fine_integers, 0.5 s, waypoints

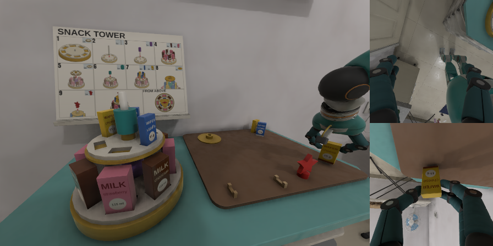R 205 -632 77, -6 -61 -79, 100 -9 0, 28, tips 0 -24 145, 12 24 147, -12 19 146. L 312 325 322, 0 0 -100, 0 -100 0, 126, tips 0 75 145, 12 -74 147, -12 -74 147. Base. Head -35 18. Camera 184 -53 265, 78 -54 -31, -57 -82 0
20501,-63153,7686,19290,17688,-6655,2837,0,-2392,14519,1152,2367,14671,-1152,1945,14561,31192,32503,32235,31407,34,36,12610,0,7514,14544,1152,-7406,14654,-1151,-7406,14654,0,0,0,-6070,3138

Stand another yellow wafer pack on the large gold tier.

26711,-54313,9841,18837,18333,-6402,1352,0,-1615,14313,1151,1468,14469,-1151,1745,14561,31201,32529,32232,31406,36,38,12610,0,7514,14544,1151,-7407,14654,-1152,-7407,14654,-9,-1,2,-6048,3139
